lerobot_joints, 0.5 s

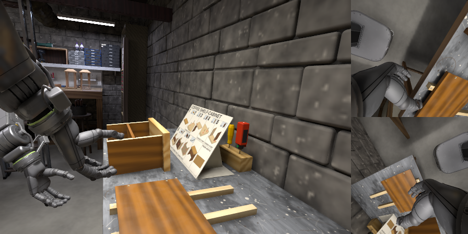R joints 86 40 -131 120 12 -50 -81, 484 -118 256, 90 37 -24, -22 -9 -97, 58, tips 13 4 105, 17 75 105, 4 75 106, -11 75 102, -23 76 91. L joints 10 36 -75 100 -21 -48 -109, 362 84 81, 91 -35 -24, 23 -9 97, 58, tips 13 -4 104, 18 -75 106, 3 -75 105, -11 -75 102, -23 -76 91. Torso joints 931. Base. Camera 468 -502 406, 34 92 -19, 94 -34 5
{"right_j1.pos": 85.6, "right_j2.pos": 40.3, "right_j3.pos": -131.3, "right_j4.pos": 119.6, "right_j5.pos": 11.7, "right_j6.pos": -49.9, "right_j7.pos": -81.1, "right_grip.pos": 72, "right_thumb_x.pos": 12.9, "right_thumb_y.pos": 4.3, "right_thumb_z.pos": 104.6, "right_index_x.pos": 17.4, "right_index_y.pos": 75.0, "right_index_z.pos": 105.3, "right_middle_x.pos": 3.6, "right_middle_y.pos": 74.8, "right_middle_z.pos": 105.6, "right_ring_x.pos": -10.9, "right_ring_y.pos": 74.8, "right_ring_z.pos": 102.0, "right_little_x.pos": -23.4, "right_little_y.pos": 76.2, "right_little_z.pos": 91.3, "left_j1.pos": 9.5, "left_j2.pos": 35.9, "left_j3.pos": -75.1, "left_j4.pos": 100.2, "left_j5.pos": -20.5, "left_j6.pos": -47.9, "left_j7.pos": -109.0, "left_grip.pos": 72, "left_thumb_x.pos": 12.5, "left_thumb_y.pos": -4.3, "left_thumb_z.pos": 104.2, "left_index_x.pos": 17.8, "left_index_y.pos": -74.6, "left_index_z.pos": 105.6, "left_middle_x.pos": 2.9, "left_middle_y.pos": -74.7, "left_middle_z.pos": 105.3, "left_ring_x.pos": -10.5, "left_ring_y.pos": -74.7, "left_ring_z.pos": 102.2, "left_little_x.pos": -22.8, "left_little_y.pos": -75.7, "left_little_z.pos": 91.5, "t1.pos": 931.2, "forward.pos": 0.0, "left.pos": 0.0, "turn_left.pos": 0.0}

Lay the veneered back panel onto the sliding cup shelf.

{"right_j1.pos": 78.9, "right_j2.pos": 40.3, "right_j3.pos": -128.4, "right_j4.pos": 115.4, "right_j5.pos": 8.1, "right_j6.pos": -49.1, "right_j7.pos": -81.9, "right_grip.pos": 72, "right_thumb_x.pos": 13.1, "right_thumb_y.pos": 4.1, "right_thumb_z.pos": 104.7, "right_index_x.pos": 17.4, "right_index_y.pos": 74.9, "right_index_z.pos": 105.3, "right_middle_x.pos": 3.6, "right_middle_y.pos": 74.9, "right_middle_z.pos": 105.6, "right_ring_x.pos": -10.9, "right_ring_y.pos": 74.8, "right_ring_z.pos": 102.0, "right_little_x.pos": -23.6, "right_little_y.pos": 76.1, "right_little_z.pos": 91.2, "left_j1.pos": 12.3, "left_j2.pos": 35.8, "left_j3.pos": -74.9, "left_j4.pos": 98.3, "left_j5.pos": -17.1, "left_j6.pos": -46.3, "left_j7.pos": -110.5, "left_grip.pos": 72, "left_thumb_x.pos": 12.5, "left_thumb_y.pos": -4.1, "left_thumb_z.pos": 104.1, "left_index_x.pos": 18.1, "left_index_y.pos": -74.2, "left_index_z.pos": 105.5, "left_middle_x.pos": 3.0, "left_middle_y.pos": -74.9, "left_middle_z.pos": 105.3, "left_ring_x.pos": -10.5, "left_ring_y.pos": -74.8, "left_ring_z.pos": 102.2, "left_little_x.pos": -23.0, "left_little_y.pos": -75.6, "left_little_z.pos": 91.8, "t1.pos": 930.8, "forward.pos": 0.0, "left.pos": 0.1, "turn_left.pos": 0.0}
